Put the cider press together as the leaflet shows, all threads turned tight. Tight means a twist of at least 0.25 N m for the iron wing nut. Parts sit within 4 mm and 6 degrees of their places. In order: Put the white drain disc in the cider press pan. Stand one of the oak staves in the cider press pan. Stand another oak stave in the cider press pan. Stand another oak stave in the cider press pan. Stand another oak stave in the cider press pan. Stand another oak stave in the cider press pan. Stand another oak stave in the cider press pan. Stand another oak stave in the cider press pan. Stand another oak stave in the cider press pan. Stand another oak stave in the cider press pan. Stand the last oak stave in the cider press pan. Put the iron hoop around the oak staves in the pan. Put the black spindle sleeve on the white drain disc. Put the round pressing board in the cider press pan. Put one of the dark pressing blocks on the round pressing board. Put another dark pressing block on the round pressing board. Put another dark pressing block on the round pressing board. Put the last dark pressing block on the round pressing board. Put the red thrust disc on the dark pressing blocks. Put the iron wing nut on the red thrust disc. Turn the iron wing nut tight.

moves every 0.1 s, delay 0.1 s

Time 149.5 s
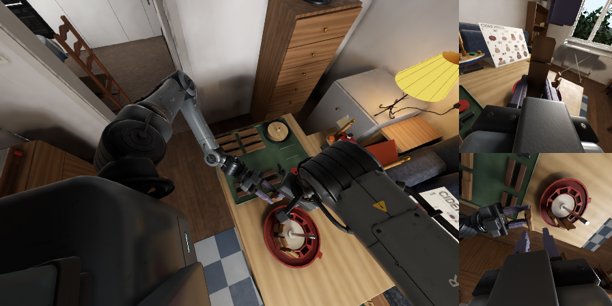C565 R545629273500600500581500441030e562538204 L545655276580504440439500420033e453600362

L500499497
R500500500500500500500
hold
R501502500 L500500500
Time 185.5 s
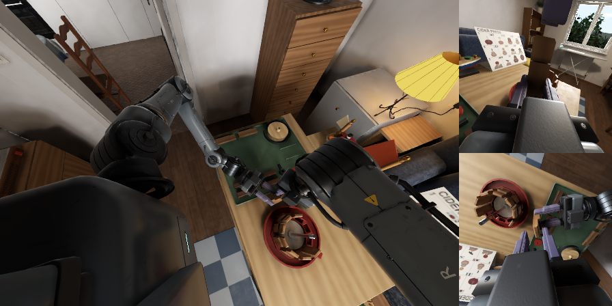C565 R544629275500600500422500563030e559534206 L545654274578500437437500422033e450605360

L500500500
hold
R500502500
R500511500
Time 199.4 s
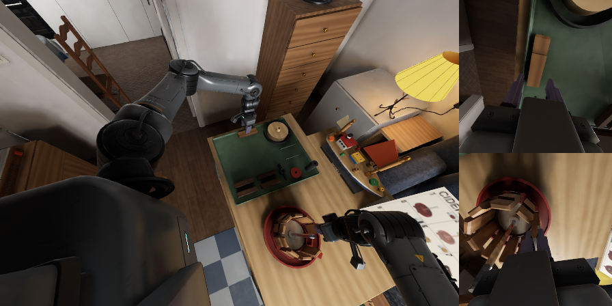C565 R587669252500600500594499533011e576568186 L522692384500600500536500407047e459591365

hold
hold
R501505500 L500512500
R501510500 L501524500
R500513500 L501528499
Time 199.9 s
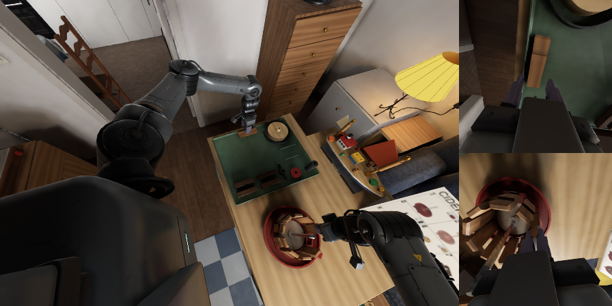C565 R588671252500600500594499533011e576570186 L522696384500600500536500407047e461594364

R500513500 L501523500
R500511500 L500514501500501500500
R500506500500500500519 L500505500500501500460
L500499500500500500460
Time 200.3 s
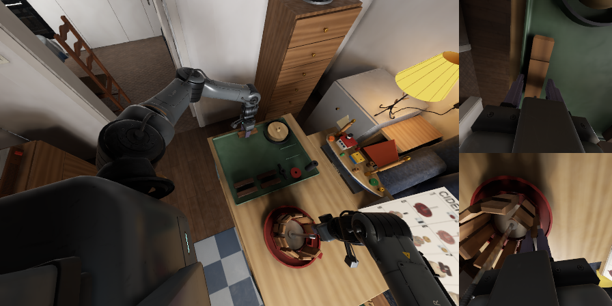C565 R588675252500600501594500533011e576573187 L522704384500600500535500406047e463597363

L500499500500500500460
R500501500 L500500501500500500460
L500500500500500500490
L500500500500500500490
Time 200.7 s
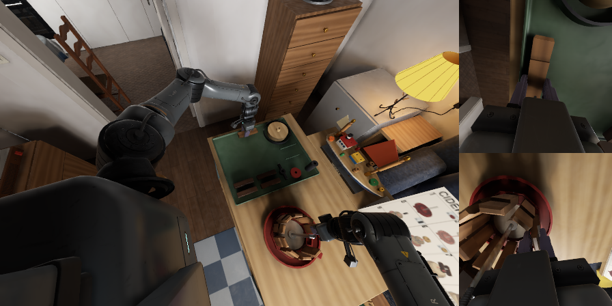C565 R588676252500600500594500533030e575573187 L522704384500600500535500406033e463597363

R500497500 L500498500500500500490
R500486500 L500486500
R500472500 L501473499500500499500
R501457501e501473493 L502463493501502496500
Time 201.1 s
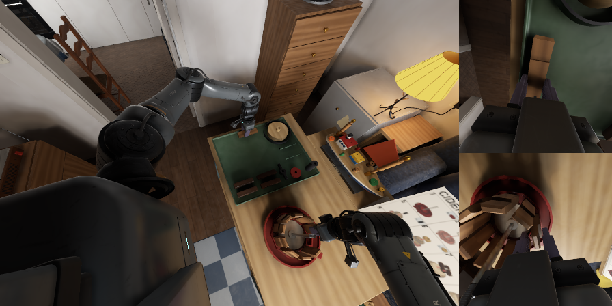C565 R588672251500600500594500533030e576569186 L522700384500600500535500406033e461594364

R500447500e499464494 L503461482502505493500
R499443501500499501500e496456495 L506467467503509487500
R496446501500495501500e493456498 L508476453504513482500
R491456504500488500500e491461502 L509481445504515478500
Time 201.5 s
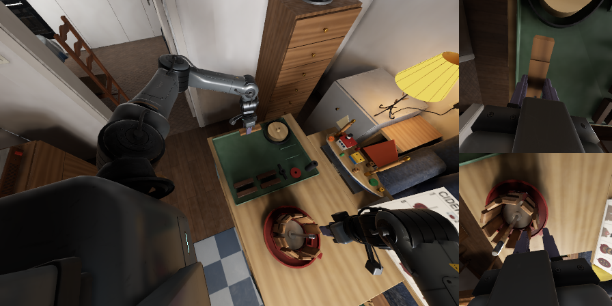C565 R588652252500600501594500534030e575557183 L524686377511599503528500404033e449587366

R486468508500481500500e490467506 L510481442503516476500
R482478510499475500500 L510482441501516475500
R480485511499471500500 L510483441500516475500
R479491512500470500500 L510483441499516476500
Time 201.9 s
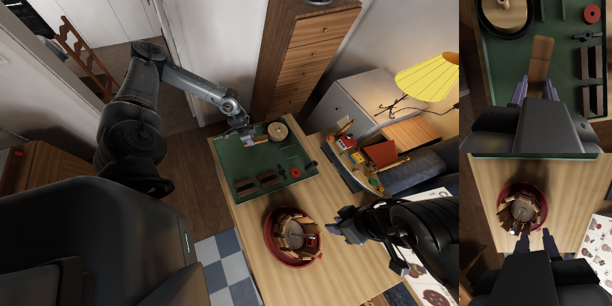C565 R581636255500600500578500562030e570541186 L529677349549587501502500400033e431577365

R479495512500470500500 L510482442497516476500
R479496512500470500500 L511482442496516475500
R479497512500470500500e491489512 L510482443495516475500
R479497511500470500500e493493512 L510483443493516476500
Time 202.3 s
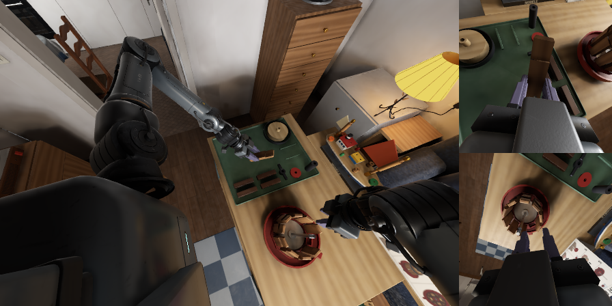C565 R571633260500600500543500591030e567537191 L534669323575564483479500402033e429579365

R479497511500470500500 L510483442492516477500
R479497512500471500500 L511482443491516477500
R479497512500471500500 L510483442490516478500
R479496512500470500500 L510483444489515480500e522536494
